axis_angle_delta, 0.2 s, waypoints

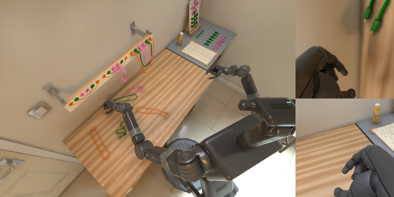R 464 -307 203, 13 70 -71, 98 -18 1, 18, tips 15 24 124, 15 70 125, 6 44 74, -9 41 66, -21 39 59. L 611 506 74, 4 76 -65, -100 0 -5, 16, tips 15 -25 125, 15 -69 125, 6 -44 74, -10 -40 66, -22 -39 60. Base. Camera 49 388 1100, 44 -19 -88, -44 -90 -2

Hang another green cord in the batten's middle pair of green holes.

right position: 0.1 -0.1 -0.1; rotation: 0.94 0.32 0.10 0.3; gripper: 1.8; thumb: 0.0 0.0 0.0; index: 0.0 0.0 0.0; middle: 0.0 0.0 0.0; ring: 0.0 0.0 0.0; little: 0.0 0.0 -0.1
left position: 0.0 -0.1 0.0; rotation: 0.79 0.47 0.40 0.2; gripper: 1.7; thumb: 0.0 0.0 0.0; index: 0.0 0.0 0.0; middle: 0.0 0.0 0.0; ring: 0.0 0.0 0.0; little: 0.0 0.0 -0.1
base: 1.0 -2.5 -4.2
